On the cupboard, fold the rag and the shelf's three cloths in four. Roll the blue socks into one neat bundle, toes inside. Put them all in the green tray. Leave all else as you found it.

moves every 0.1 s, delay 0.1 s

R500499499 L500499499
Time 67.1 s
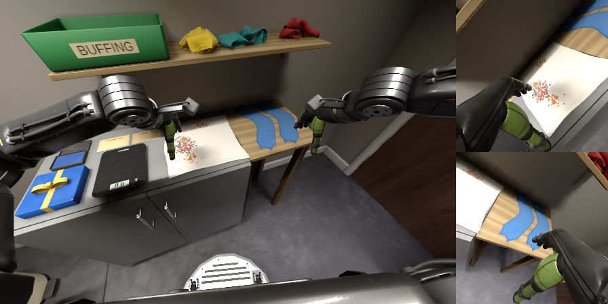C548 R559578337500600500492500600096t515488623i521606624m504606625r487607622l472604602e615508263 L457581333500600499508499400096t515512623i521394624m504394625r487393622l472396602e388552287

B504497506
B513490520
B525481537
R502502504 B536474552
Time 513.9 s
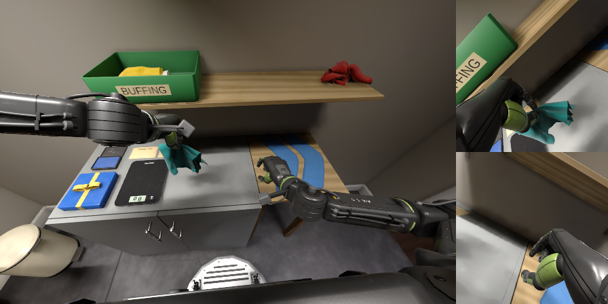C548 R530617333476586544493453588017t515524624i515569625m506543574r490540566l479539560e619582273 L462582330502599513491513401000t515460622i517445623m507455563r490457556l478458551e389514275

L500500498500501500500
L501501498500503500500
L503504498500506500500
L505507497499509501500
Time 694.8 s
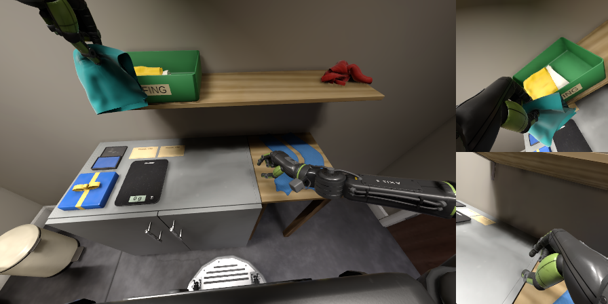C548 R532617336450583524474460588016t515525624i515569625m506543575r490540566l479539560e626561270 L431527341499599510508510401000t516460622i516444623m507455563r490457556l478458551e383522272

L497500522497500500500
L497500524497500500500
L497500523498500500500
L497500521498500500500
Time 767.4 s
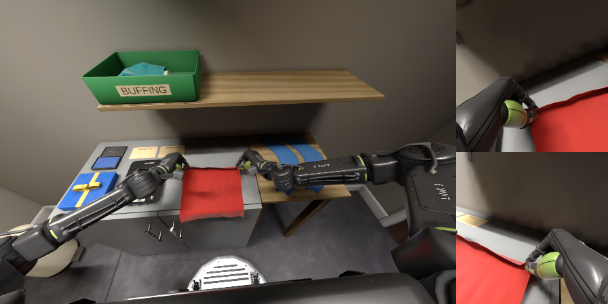C548 R511630351448582523492469595000t513541625i517550625m506545563r490543556l478542551e604566299 L455632346532589532508531405000t510459624i518451625m507455563r490457556l478458551e383595258

R500501505 L500500505
R500500502 L500500502
hold
hold
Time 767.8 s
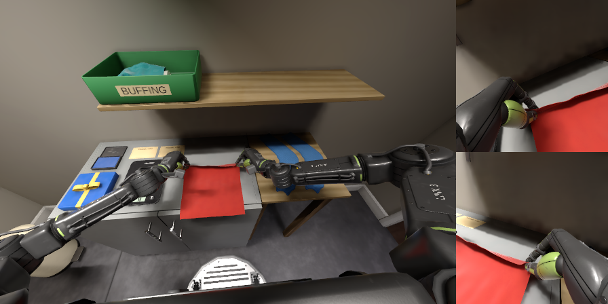C548 R511631355448582525492466594000t513541625i517550625m506545563r490543556l478542551e604568299 L454633350532588534507534406000t510459624i518451625m507455563r490457556l478458551e384596259

hold
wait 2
R500497497501500500500 L500497497501500500500
R500495495502500499500 L500495495502499500500
R501492493502501499500 L500492493502499500500
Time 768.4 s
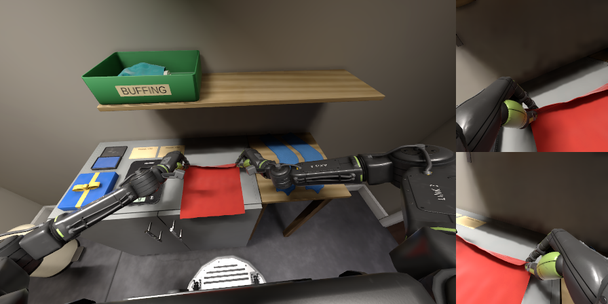C548 R511631354448581526492465593000t513541625i517550625m506545563r490543556l478542551e604568299 L454632349531588535507535407000t510459624i518451625m507455563r490457556l478458551e384596259

R501490491503501499500 L501491490503500500500e495496496
R501488489504501499500 L501490488503500500500e495496494
R501488488504500499500 L501489487503500500500
R501490487504500500500 L501490487504500500500
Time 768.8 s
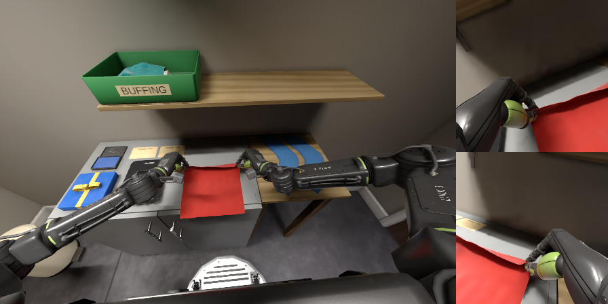C548 R512627350450581530493461592000t513541625i517550625m506545563r490543556l478542551e605567298 L455628345531587539508539408000t510459624i518451625m507455563r490457556l478458551e382595257

R501492487504500500500 L502492487504500500500
R502493487504500500500e503500497 L501494487504500500500
R501495486504500500500 L501495486504500500500
R501496485503500500500 L502496485504500500500
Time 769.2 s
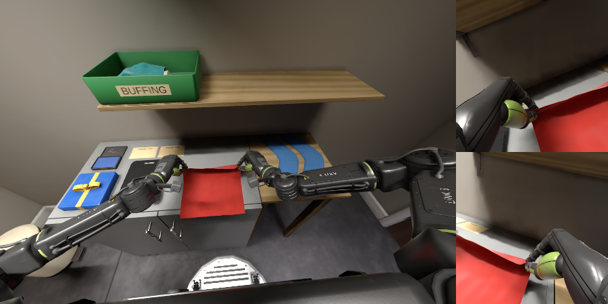C548 R512624346450579535492456590000t513541625i517550625m506545563r490543556l478542551e607567296 L455626341531584544508544410000t510459624i518451625m507455563r490457556l478458551e381595252

R501496484503500501500 L502496484504500500500
R502496484504500501500 L501496484504500501500
R502497483504500500500 L501497483504500501500
R501497483504500500500e502504497 L502498482504500500500
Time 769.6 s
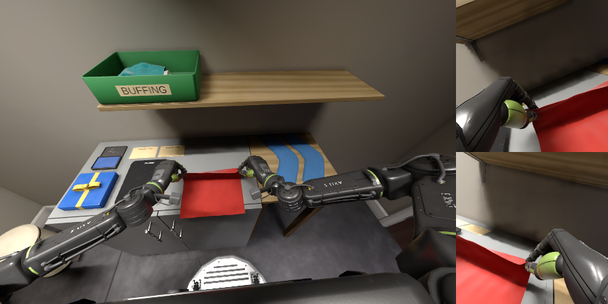C548 R513622338450577539493451587000t513541625i517550625m506545563r490543556l478542551e609569294 L456624334530581549508550413000t510459624i518451625m507455563r490457556l478458551e380596247

R501498482505500501500 L502499482504500500500
R501500482505500501500 L501500481505500500500e497499486
R502502480505500501500 L502502480506500500500
R502504479506500501500 L502505479506500501500
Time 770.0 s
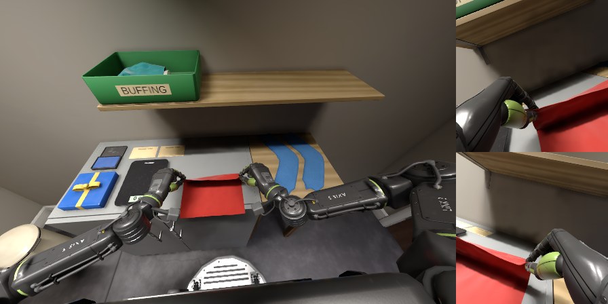C548 R513622331449574545493445583000t513541625i517550625m506545563r490543556l478542551e610572292 L456623326530578555508556417000t510459624i518451625m507455563r490457556l478458551e378596240

R502506479506500501500 L502506478506500501500
R502507479506500500500e497513496 L502507478506500500500
R502507479506500500500 L502508479506500500500
R501507481506500501500 L502509481505500501500
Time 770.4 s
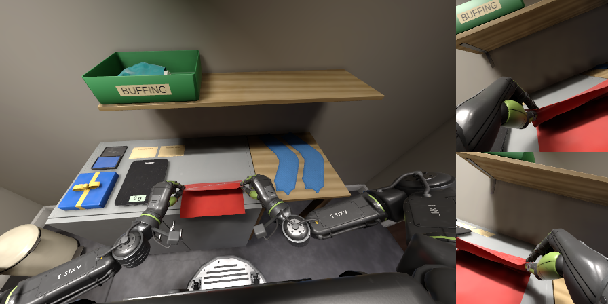C548 R514625322449569551493437578000t513541625i517550625m506545563r490543556l478542551e610579289 L457626317530573562507563423000t510459624i518451625m507455563r490457556l478458551e379597232

R501509483505500501500 L502509482505500501500
R501509484505500501500 L502509484505500500500
R502509485504500501500 L502510485504500500500
R502511486504500500500 L501511486504500500500
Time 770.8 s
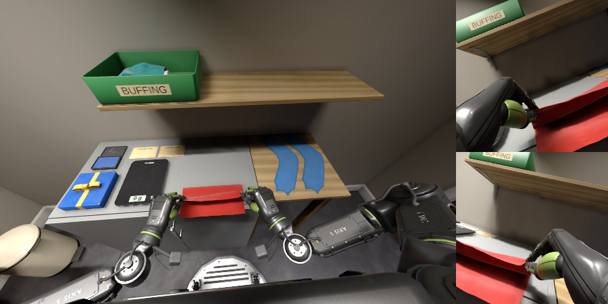C548 R514629315448564557494431572000t513541625i517550625m506545563r490543556l478542551e609585286 L458630310529568567507569428000t510459624i518451625m507455563r490457556l478458551e380599224

R501512486504500500500e499515489 L501513486504500500500
R501512487503500500500e499515489 L501512487503500500500
R501510489502500500500 L502511489502500501500
R500507492502500500500 L501508492502500501500
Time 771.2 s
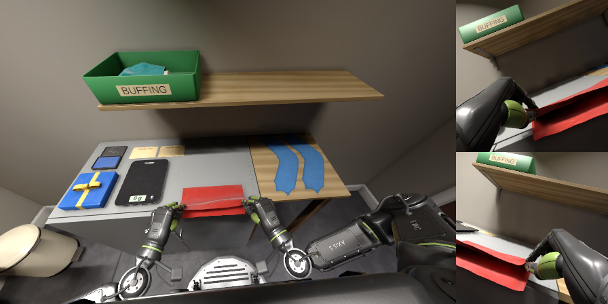C548 R515634309448561560494428569000t513541625i517550625m506545563r490543556l478542551e608591282 L458635304529565571506572431000t510459624i518451625m507455563r490457556l478458551e382600220

R500505496 L500505495
R500503498 L500502498
hold
hold
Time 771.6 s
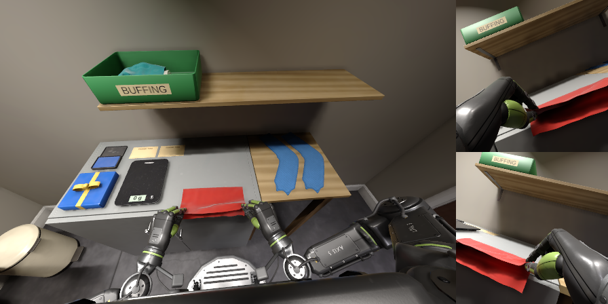C548 R515636307448560561494427568000t513541625i517550625m506545563r490543556l478542551e607594281 L458637302528564572506573432000t510459624i518451625m507455563r490457556l478458551e383600218

hold
hold
R500499502 L500500501
hold
L499500501
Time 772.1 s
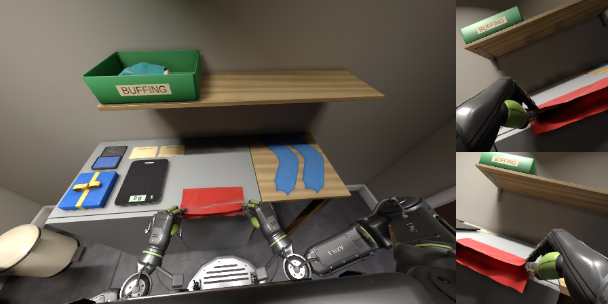C548 R515636308448560561494427568000t513541625i517550625m506545563r490543556l478542551e607594281 L458637302528564572506573432000t510459624i518451625m507455563r490457556l478458551e383601218

hold
hold
hold
R501501497 L501500499
R501502494 L501500497
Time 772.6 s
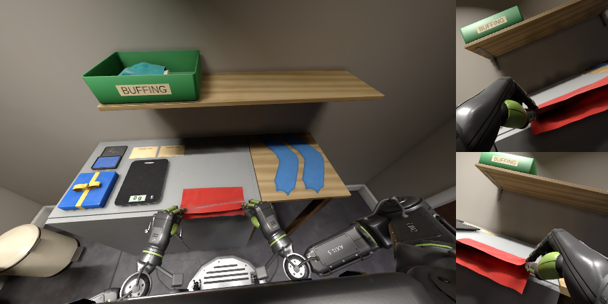C548 R515636308448560561494427568000t513541625i517550625m506545563r490543556l478542551e607593281 L458638302528564572506573432000t510459624i518451625m507455563r490457556l478458551e382600218

R501502493 L500500496
R501501493 L500500497
R500501496t502510497i501492497m500499503r500499502l500499501 L500501498t505492497i500507497m500501503r500501502l500500501
R500500498t502502499i500501499m500498507r500499504l501499503 Lt505499499i499498499m500502507r500501504l501502505
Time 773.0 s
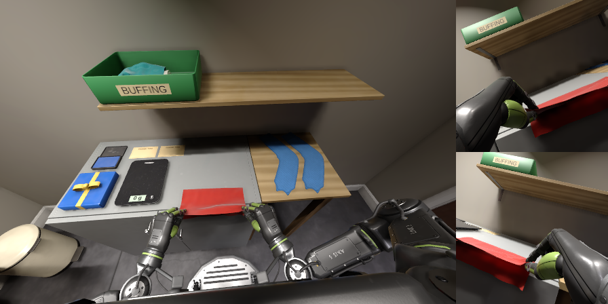C548 R515636305448560561494427568000t513541625i517550625m506545563r490543556l478542551e607595280 L458638301528564572506573432000t510459624i518451625m507455563r490457556l478458551e382600218

Rt502496500i499507501m500499507r500496507l501497506 Lt505504500i498492500m500501507r500503507
Rt502495500i499507500m500500506r500498507l501498507 Lt506504501i499492501m500500506r500502507l501502506
Ri499505500m500500505 Lt505504501i499493501m500500505
Ri500502500m500500502r500500502l500500502 Lt501502501i499497501l500500502
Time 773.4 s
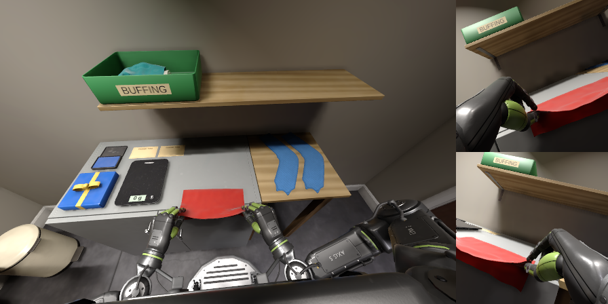C548 R515637304448560561494427568000t515538624i516556626m506544570r490540563l479539557e607595280 L458638301528564572506573432000t514462624i516444625m507457570r490460563l479461557e382600218

Rm500500502r500500502l500500501 Li500499500r500500502l500500501
Rt500497500i500503500 Lt499502500i500498500l500500501
Lr500500501
Rt500498500
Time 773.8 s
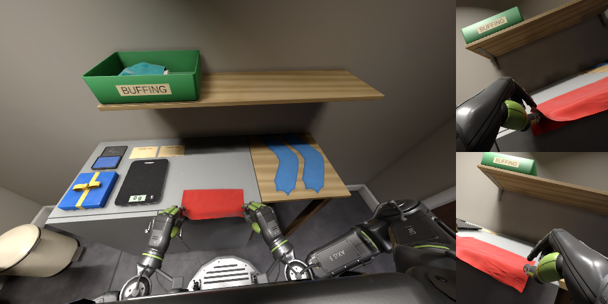C548 R515637304448560561494427568001t515535625i516558626m506543574r490540566l479539559e607595280 L458638301528564572506573432001t515465625i516441625m507457574r490460566l479461559e382600218

hold
R500500500t500497500i499503500 Lt500504500i500497500
L501500499
Li499498500
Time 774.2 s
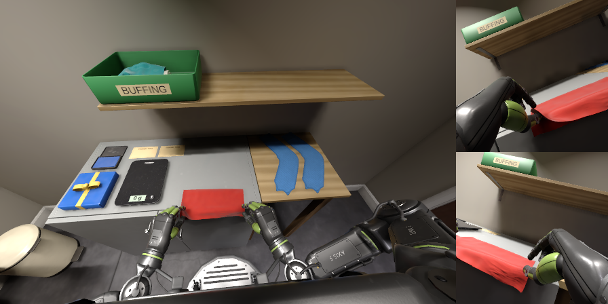C548 R515637304448560561494427568004t515533625i516561625m506544574r490540566l479539560e607595280 L458638301528564572506573432004t515467625i516439626m507457574r490460566l479461560e382600218

hold
Rt501497500i500504500 Lt500503500i499496500
hold
Rt500497500 Li500497500
Rt500499500
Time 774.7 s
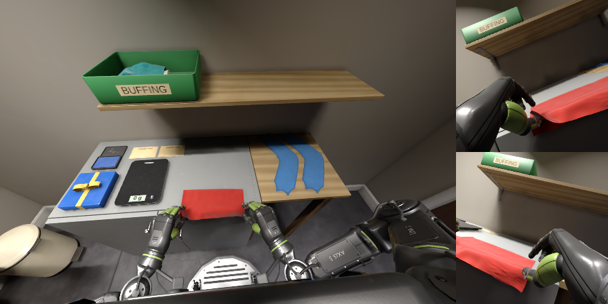C548 R515637304448560561494427568011t515529625i515565625m506544574r490540566l479539560e607595280 L458638301528564572506573432011t515472625i515435626m507457574r490460566l479461560e383600218

R501500499 L500499499
R502500498 L499500497
R503500496t500499500 L498500495t500501500
R504500494 L498500493
R505500492 L497500490i500499500
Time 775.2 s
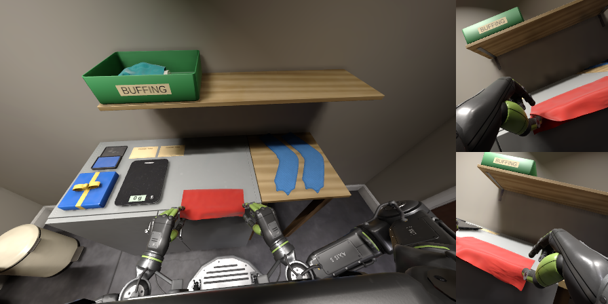C548 R516637303448560561494427568012t515527625i515566625m506544574r490540566l479539560e608595279 L458638299528564572506573432012t515473625i515434626m507457574r490460566l479461560e382600217

R506500490 L496501489
R507500490i500501500 L496500489
R506500491e505501489 L495500491
R503500491t500498500i500502500e505503488 L494499493500501500500t500502500i499498500
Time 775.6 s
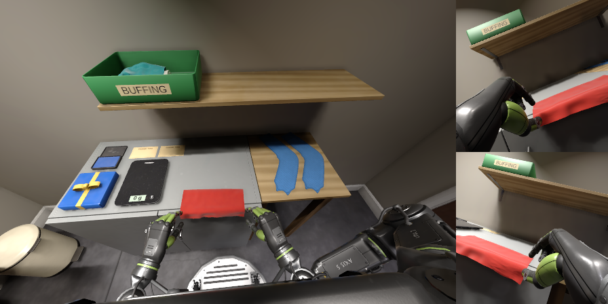C548 R518637299448560561494427568013t515527624i515567625m506544574r490540566l479539560e609595277 L456639295528564572506573432013t515473625i515433626m507457574r490460566l479461560e381597215

R501500490502500499500 L493496495498502501500
R499500490504500498500t500497500i500503500 L492491497496503502500t500503500i500497500
R497501490506501497500 L491485498495505503500
R496501490506501496500t500497500i499503500 L491482499494506503500t500503500i500497500
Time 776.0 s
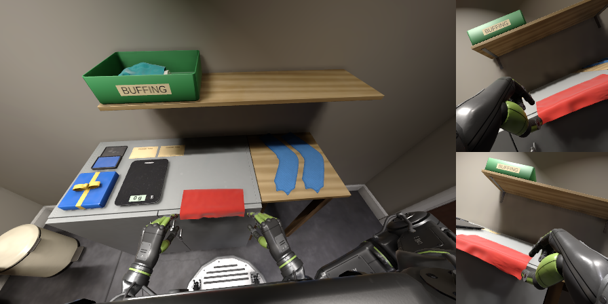C548 R519637295449559563493425566016t515525625i516569625m506544574r490540566l479539560e610597273 L453637292530566569503571430016t515475625i515431626m507457574r490460566l479461560e376591216

R496500492505501496500 L493484500494506503500
R497500495504500497500 L495488500495505503500
R499500498503500498500 L498493500
hold
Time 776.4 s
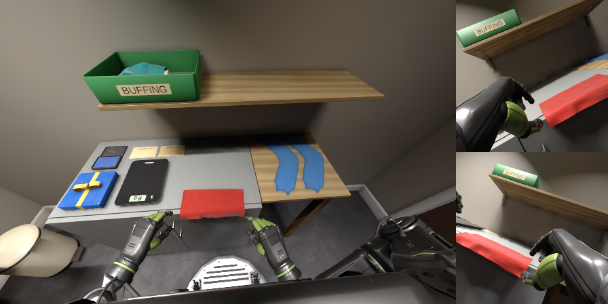C548 R518638291453557568489420560020t515522624i515571625m506544574r490540566l479539560e607601272 L450630291532573560493565424020t514478625i515428626m507457574r490460566l479461560e370578220

hold
L500498502499501500500
L501497504498503501500t500501500i500499500
L502495507496506502500
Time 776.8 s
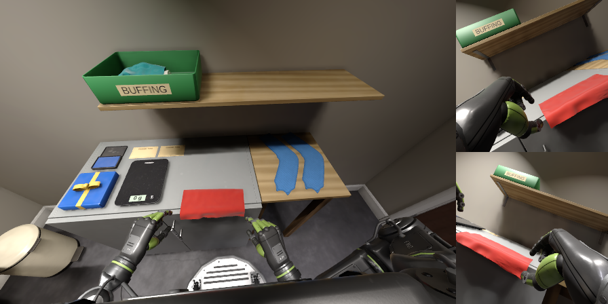C548 R518638291454556569489420559020t515522624i515571625m506544574r490540566l479539560e607602271 L450630291532574559492564424021t514478625i515428626m507457574r490460566l479461560e369576221

L503493509495508503500t501502500i500499500
L503492511494510504500i500499500
L504491512492511505500i500499500
L505490514492512506500t500501500
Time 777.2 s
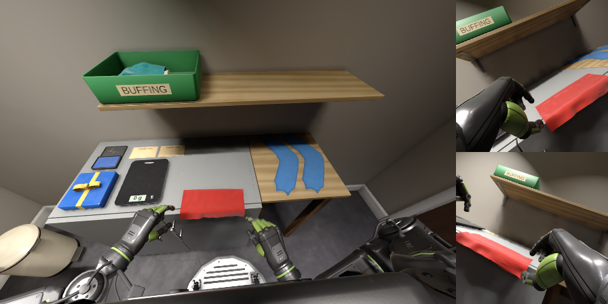C548 R518638291454556569489420559020t515522624i515571625m506544574r490540566l479539560e607602271 L451628294535578551483559421022t515479625i515427626m507457574r490460566l479461560e367571225

L506490514492513506500t500501500i500499500
L506492512493513505500
L506493510494512505500
L507495510495511505500t500501500i500499500
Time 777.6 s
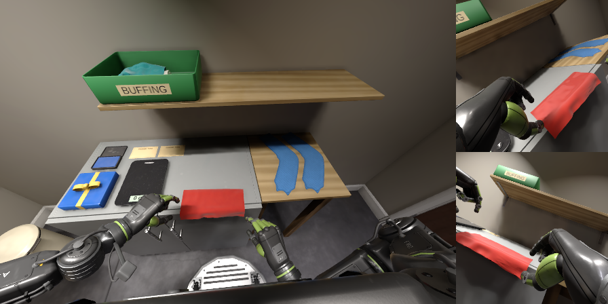C548 R518638291454556569489420559020t515522624i515571625m506544574r490540566l479539560e607602271 L454625299536587535463547420024t515480625i515426626m507457574r490460566l479461560e366566229

L508495510496511505500
L508496509497511506500
L509498508498512506500
L511499507498512506500
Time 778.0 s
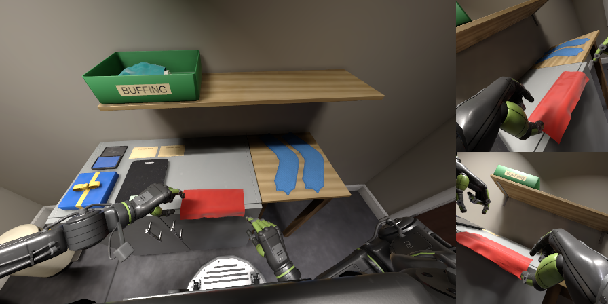C548 R518638291454557569489420559020t515522624i515571625m506544574r490540566l479539560e607602271 L457623303533592521444538426025t515481625i515425626m507457574r490460566l479461560e366567236

L513500508499513507500e504503527
L514501508499514507500
L515501508499515507500
L516502507499515507500
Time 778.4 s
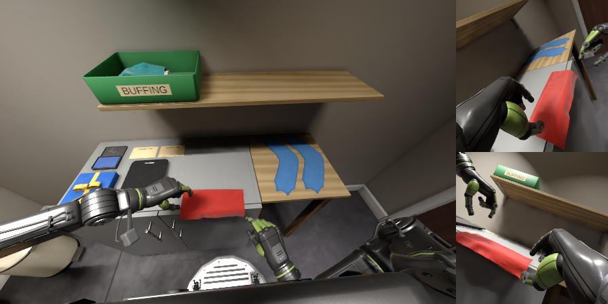C548 R518638291454556569489420559020t515522624i515571625m506544574r490540566l479539560e607602271 L462623306528595514427530438025t515481625i515425626m507457574r490460566l479461560e368569247

L516502507499515507500
L516502507499515507500
L517502507500515507500
L517502506500514506500
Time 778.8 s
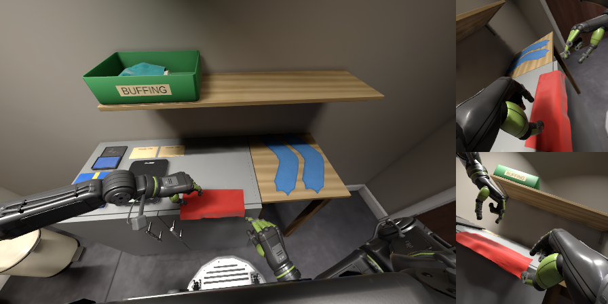C548 R518638291454557568489420559020t515522624i515571625m506544574r490540566l479539560e607602271 L468625309520598506412521457025t515481625i515425626m507457574r490460566l479461560e373571261

L516503505499513506500
R500499499 L515503505499512505500
L514503504500511505500
L513504503500509504500
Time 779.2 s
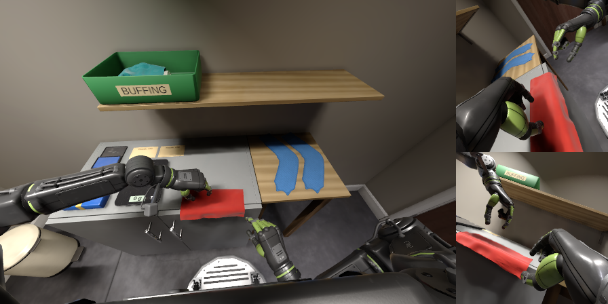C548 R518638291454557568489420559020t515522624i515571625m506544574r490540566l479539560e607602271 L474626311513599502404513474025t515481625i515425626m507457574r490460566l479461560e380573274

L511504502500508503500
L509506501500507503500
L508507500500505503500
L507509500500504502500
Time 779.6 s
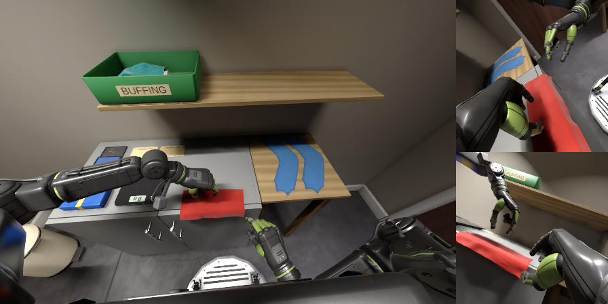C548 R517638291454557568489420559020t515522624i515571625m506544574r490540566l479539560e607602271 L480629313508600501401508487025t515481625i515425626m507457574r490460566l479461560e386574281

L507511500500504502500
L506513500500504502500
L505513500500503501500
L504511499500502501500
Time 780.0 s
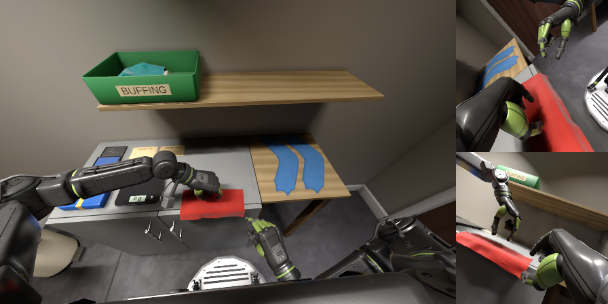C548 R517638291454557568489420559020t515522624i515571625m506544574r490540566l479539560e607602271 L483634313504600500400504495025t515481625i515425626m507457574r490460566l479461560e390577284

L503508499501502501500
L502504499
L501501499
hold
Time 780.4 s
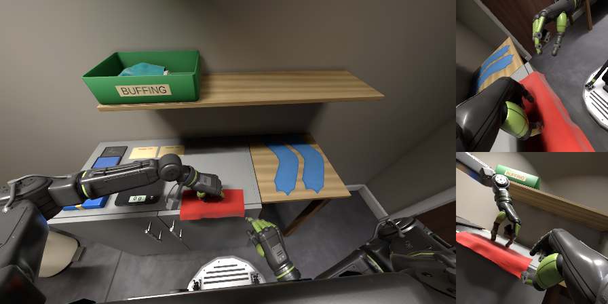C548 R517638291454557568489420559020t515522624i515571625m506544574r490540566l479539560e607602271 L484638313503600500400503498025t515481625i515425626m507457574r490460566l479461560e392579285

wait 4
L499499499
hold
hold
hold
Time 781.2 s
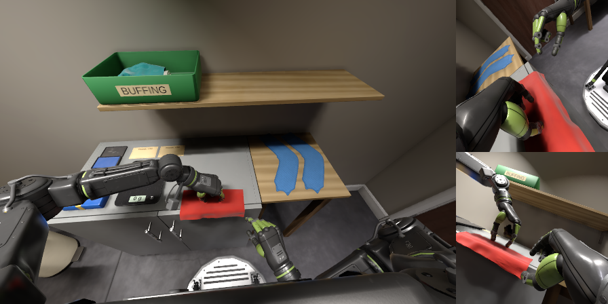C548 R517638291454557568489420559020t515522624i515571625m506544574r490540566l479539560e607602271 L484639313503600500400503497025t515481625i515425626m507457574r490460566l479461560e392579285

L500500498
L499500498
L499500498
L499501498
L499501497
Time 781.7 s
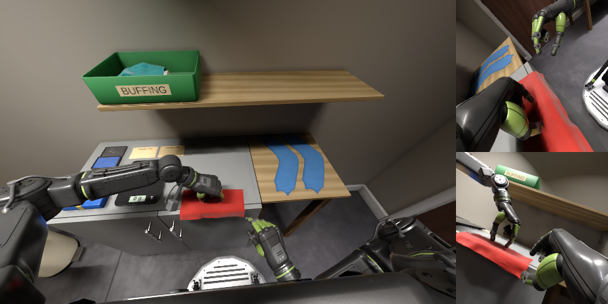C548 R517638291454557568489420559020t515522624i515571625m506544574r490540566l479539560e607602271 L484639312503600500400503497025t515481625i515425626m507457574r490460566l479461560e392579285

L499501497
hold
L500501499
L500501500
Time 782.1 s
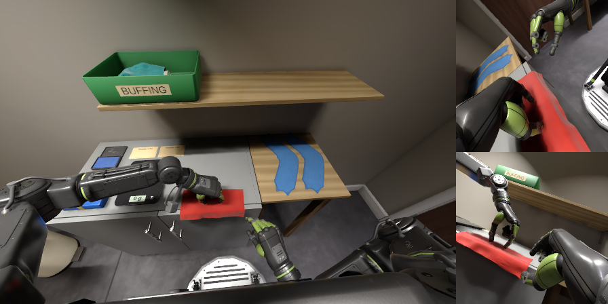C548 R517638291454557568489420559020t515522624i515571625m506544574r490540566l479539560e607602271 L484640312503600500400503497025t515481625i515425626m507457574r490460566l479461560e391579285

L500501500
L500501499
hold
L500501499
